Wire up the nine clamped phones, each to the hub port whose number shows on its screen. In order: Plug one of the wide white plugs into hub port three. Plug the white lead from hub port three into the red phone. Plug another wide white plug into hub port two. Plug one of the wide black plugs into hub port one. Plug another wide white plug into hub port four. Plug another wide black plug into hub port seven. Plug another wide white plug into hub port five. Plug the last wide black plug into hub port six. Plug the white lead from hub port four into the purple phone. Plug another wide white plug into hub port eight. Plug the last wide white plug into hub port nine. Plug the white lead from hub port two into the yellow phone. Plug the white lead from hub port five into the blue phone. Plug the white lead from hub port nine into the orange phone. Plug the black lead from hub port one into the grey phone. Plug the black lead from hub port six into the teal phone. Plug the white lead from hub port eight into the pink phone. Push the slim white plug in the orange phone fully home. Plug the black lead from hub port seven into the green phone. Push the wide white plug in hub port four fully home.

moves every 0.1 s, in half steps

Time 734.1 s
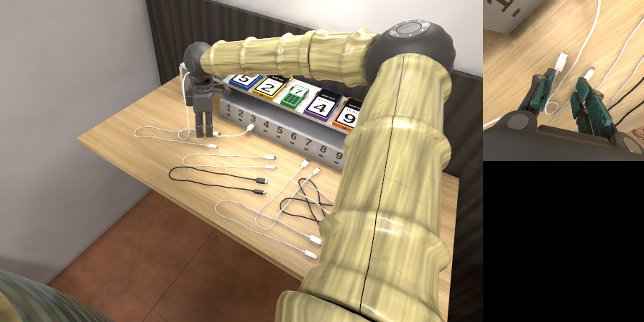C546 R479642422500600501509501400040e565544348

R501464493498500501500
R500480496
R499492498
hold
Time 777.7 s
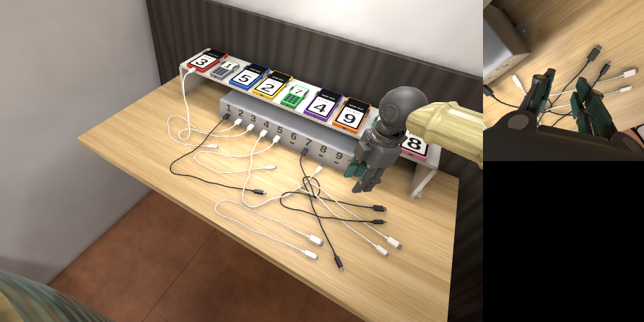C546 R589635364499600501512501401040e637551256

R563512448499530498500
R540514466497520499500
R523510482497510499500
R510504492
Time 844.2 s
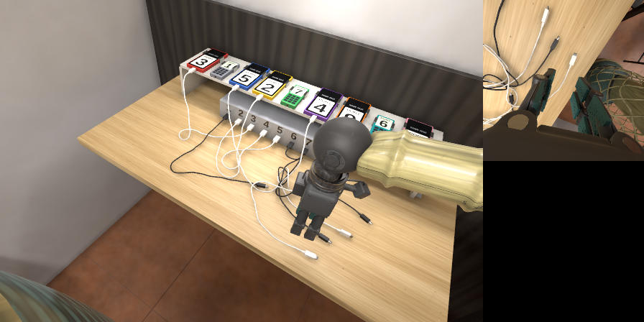C546 R544629327500600500462500408039e635543256

R515564462499512498500
R506544478499508498500
R503524490
R500510496
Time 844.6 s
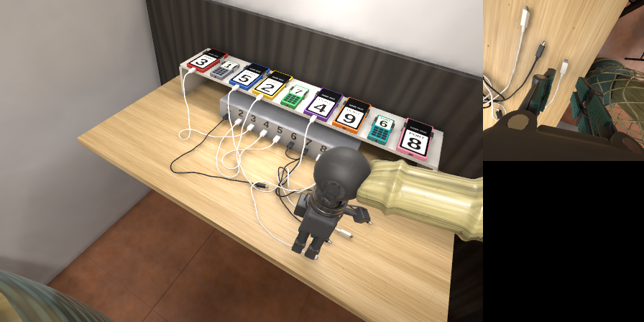C546 R546638323500600500457500410039e637548252

hold
R500500500
hold
hold
R502520504500500500483
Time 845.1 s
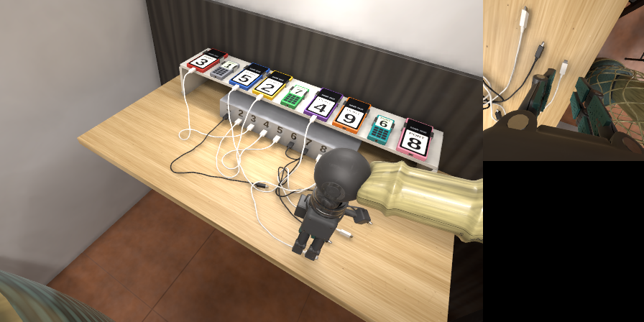C546 R546638323500600500457500409039e637548252

R502540506e499514513
R500548506
R502546506
R501538502
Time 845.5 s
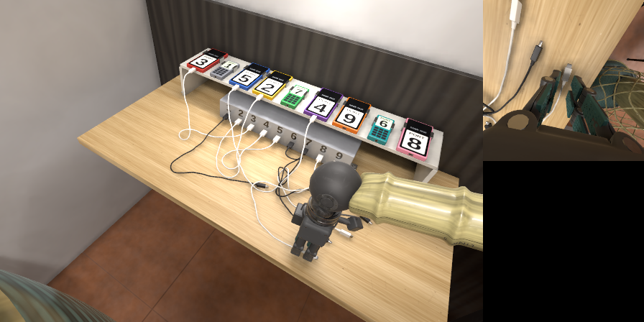C546 R546648324500600500457500410022e637550256

R498528501
R498516501
hold
hold
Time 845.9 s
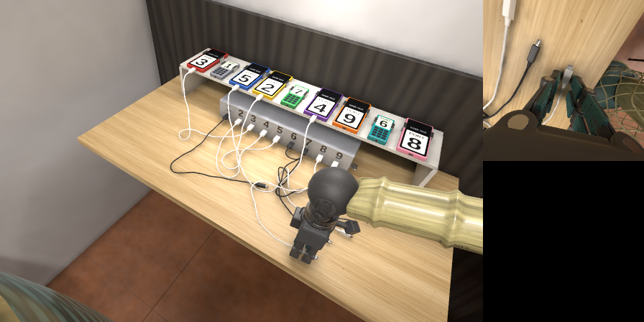C546 R546651324500600500458500409022e636551257

R500504500500500500490
R500504500500500500490
R500504500500500500490
R500504500500500500487
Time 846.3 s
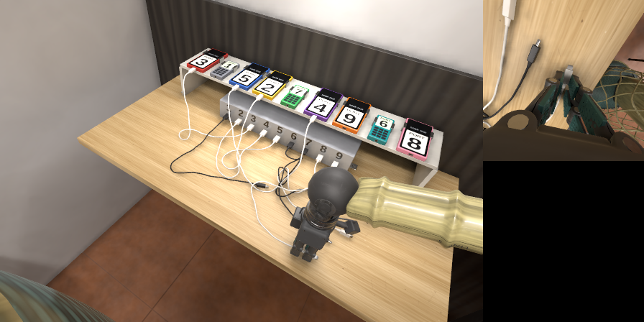C546 R546651324500600500458500409012e636551257

hold
hold
hold
hold
R500482500
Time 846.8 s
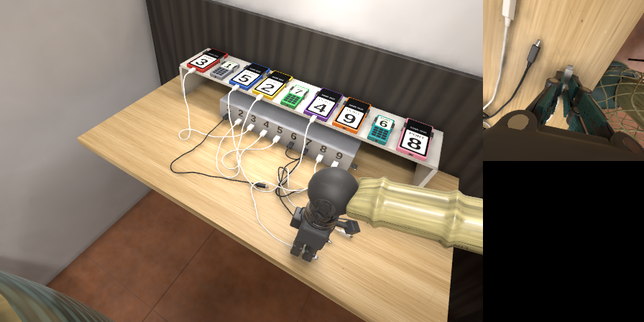C546 R546651324500600500458500409011e636551257

R501456502500498500500
R503420512500490500500
R507394523500482500500
R512382534499474498500e498468486
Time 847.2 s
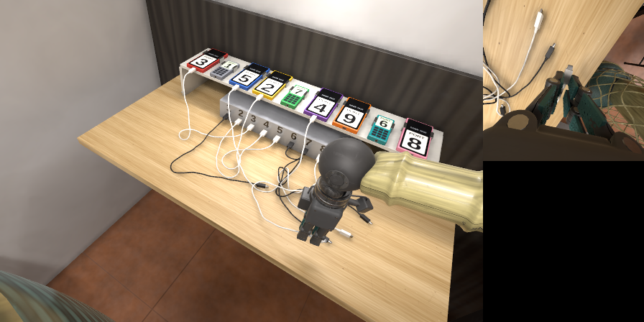C546 R548632328500600500466500406011e637547252

R518382544499466498500e496468495
R525394561499452498500e492464512
R530410578500438500500
R537442595500426500500
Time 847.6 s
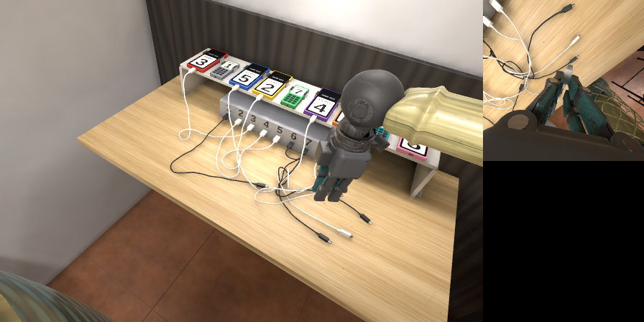C546 R554611342500600500505500400011e635540254

R541472604500420500500
R542492608499418498500
R543504610501418497500
R545512609502420499500
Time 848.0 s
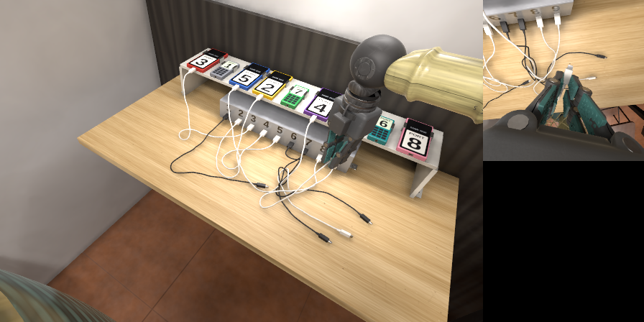C546 R563610365500600499562499421011e631534266

R546516607502424499500e482504561
R540522587502446499500
R530528563504472498500
R519524536504490498500
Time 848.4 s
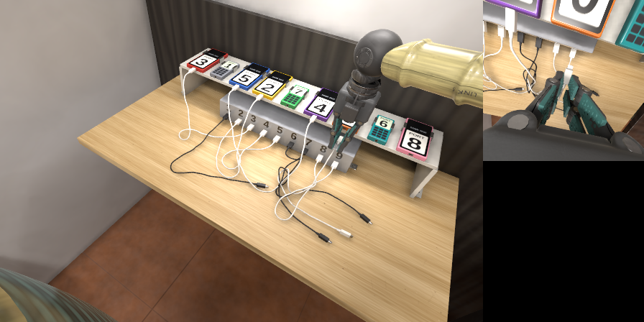C546 R571615382500600499584500446011e628535278

R509514516
R505506507
R501502502
hold
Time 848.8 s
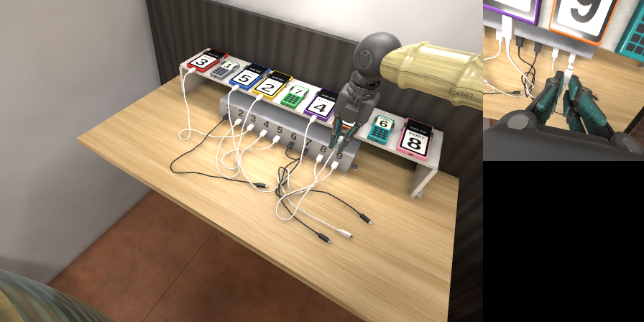C546 R572616383500600500584500446011e627536279

hold
hold
R504500516
R509500533
R511500537500498500500
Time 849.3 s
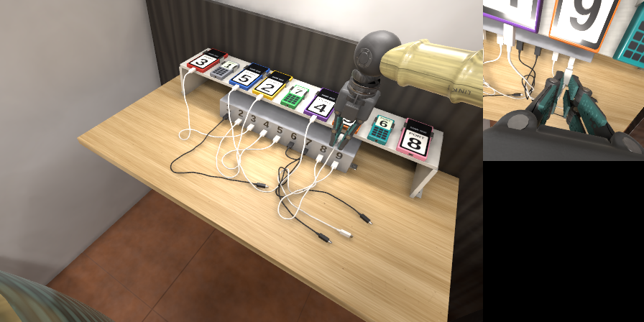C546 R573616387500600500584500446011e626535282

R511500532
R512498525
R510498520
hold
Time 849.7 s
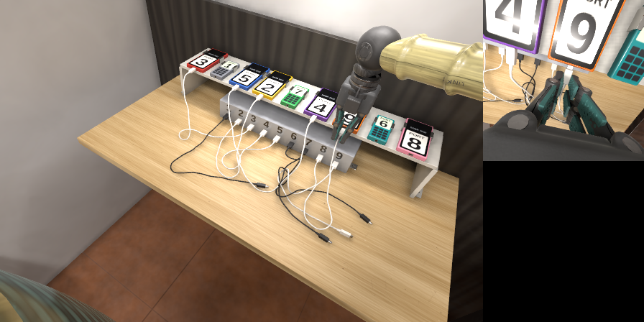C546 R576617392500600500585500447011e624535285

hold
R502500504
hold
R502498506
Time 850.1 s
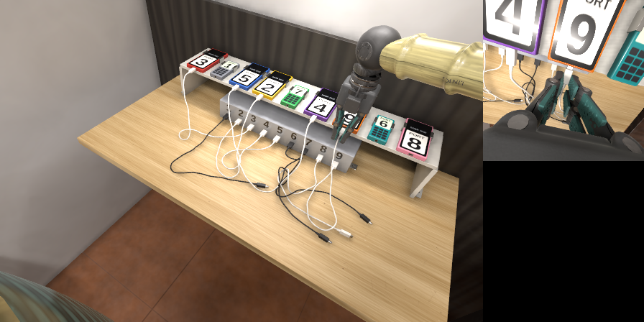C546 R576617392500600500585500447011e624535285

R506498510
R509500518
R509500516
R508500514
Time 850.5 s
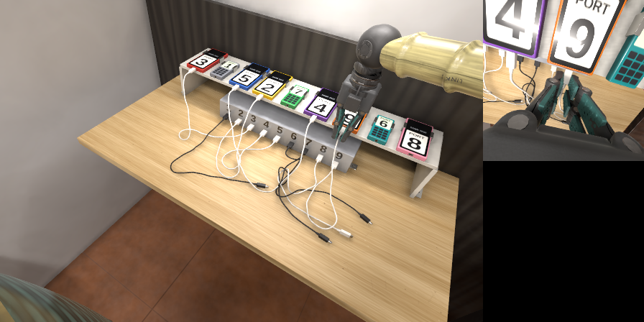C546 R577616393500600499585500447011e624535287

hold
hold
R502500504
R499500498
R498500496
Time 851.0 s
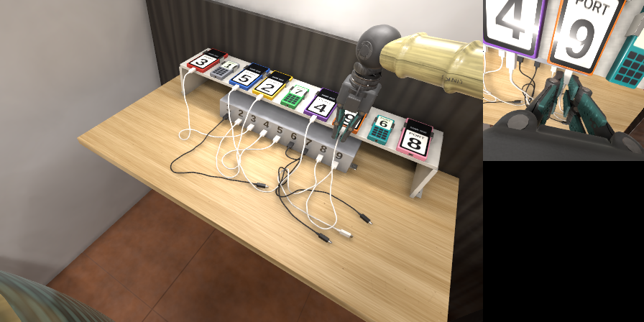C546 R577617393500600500585500447011e624535286

hold
hold
R497498497500500500516
hold
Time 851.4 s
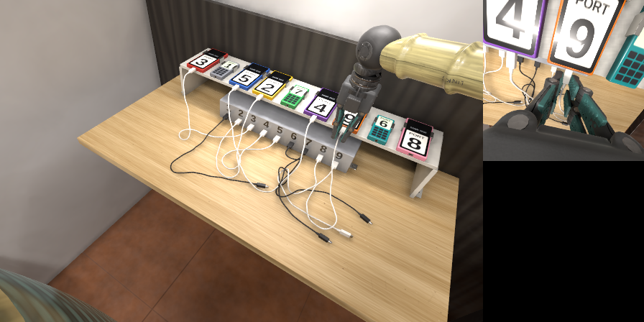C546 R576617393500600500585500447021e624535286

hold
hold
R497490497
R494472492
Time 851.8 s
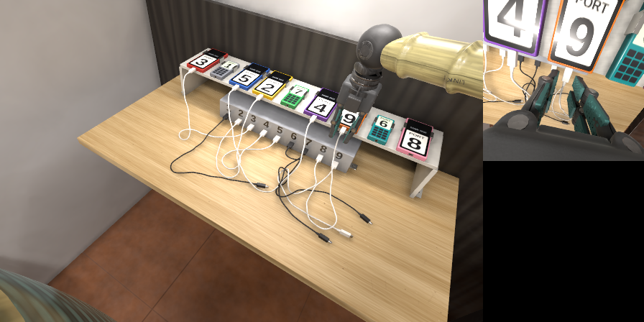C546 R576615393500600500585500447027e624535285

R471462482500514500512
R433470469498536501500
R403486464498556501500
R388502464500568500500
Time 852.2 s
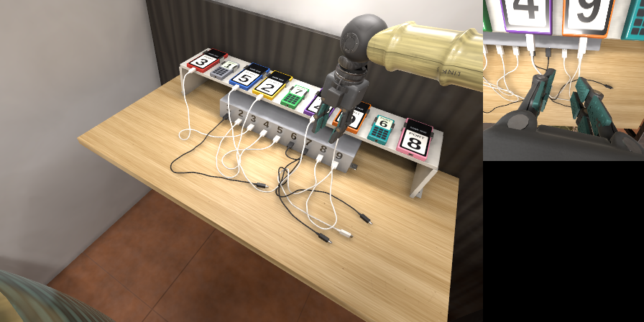C546 R561610386500600500564500424039e623530285

R385514463500572500500e477480533
R383520462498574501500e472482542
R386532465498572501500
R394548468501568502500
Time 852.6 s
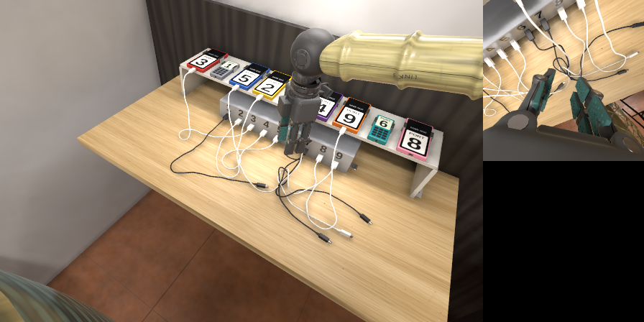C546 R536616379501600500516500401039e617525294

R406568471501560502500
R423584475499550503500
R440584481499538503500
R461568488501524502500e483526537
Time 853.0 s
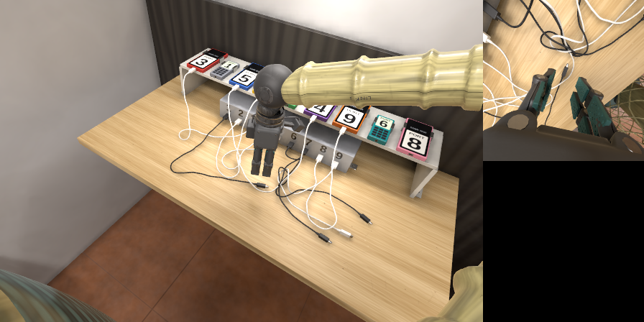C546 R521633374500600500482500402039e609526306

R477546492501514502500
R490524496
R496510500500502500500
hold
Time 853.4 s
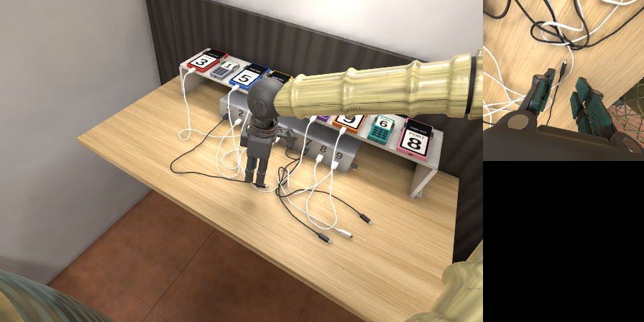C546 R519638373500600500477500403039e608529310

hold
hold
R499520503500502500480
R499542507
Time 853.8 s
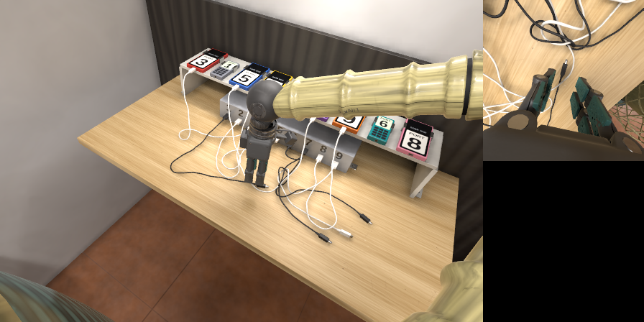C546 R519641373500600500477500403033e607530311

R499550507
R499544507
R499538503
R500530500
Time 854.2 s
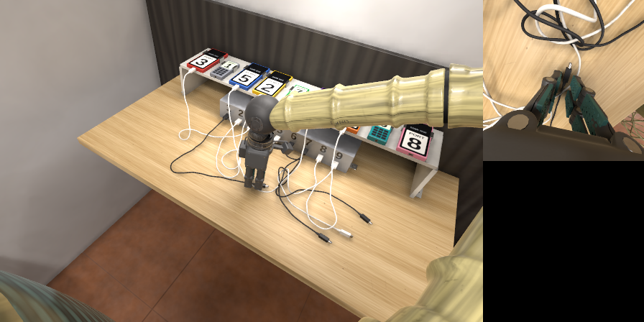C546 R519650375500600500476500403019e605534315

R500516500
hold
R500508500501500502480
hold
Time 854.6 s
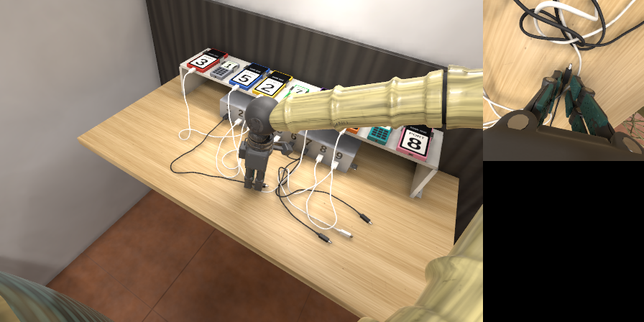C546 R519650374500600499476499403013e605535315

hold
hold
R499508503
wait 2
R499490503
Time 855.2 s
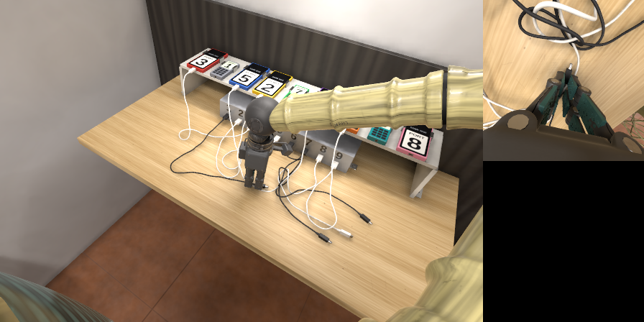C546 R519650374500600499476499403009e605535315

R500466504503498501500
R495432509502494499500
R486404514500490500500e498460486
R479390524499486498500e491458493
